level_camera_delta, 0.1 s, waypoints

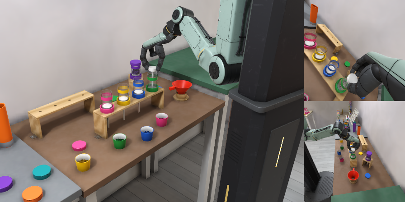R 12 513 1308, 1 100 2, -89 0 45, 30, tips 20 30 148, 31 79 150, 8 79 150, -13 51 67. Camera 733, 1 47 89, 100 -2 0

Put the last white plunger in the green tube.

R500515500500500500486t502520494i498490497m499490496r500500500
